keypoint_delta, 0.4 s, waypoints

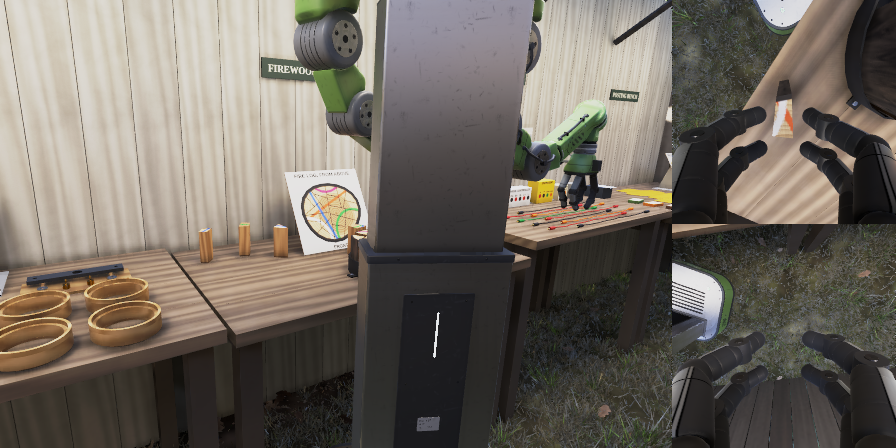R 719 235 1230, 0 100 0, 89 0 45, 33, tips 19 -25 147, 18 25 146, -18 25 147, -18 -25 146. L 391 339 1312, 0 100 0, -92 0 40, 33, tips 19 24 147, 18 -24 147, -18 -24 146, -18 24 146. Base. Camera 484, 1 25 97, 100 -2 0

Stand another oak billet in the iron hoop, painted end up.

R501500500495501498503501502t500501500i500500500m500500500r500500500 L500530500496500501504500498t500500500i500500500m500500500r500500500 B500500500
